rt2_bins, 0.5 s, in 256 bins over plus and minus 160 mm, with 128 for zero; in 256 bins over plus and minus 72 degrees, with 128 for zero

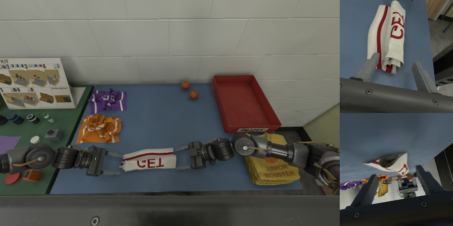R 327 -42 849, -2 83 -56, -100 -3 -1, 74. L 303 235 849, 2 -83 -56, -100 -3 0, 66. Base. Head 0 54. Camera 123 0 1509, 58 0 -81, 0 -100 0

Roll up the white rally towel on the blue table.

0 128 135 120 128 128 128 83 129 121 121 128 128 128 103 128 128 128 128 128
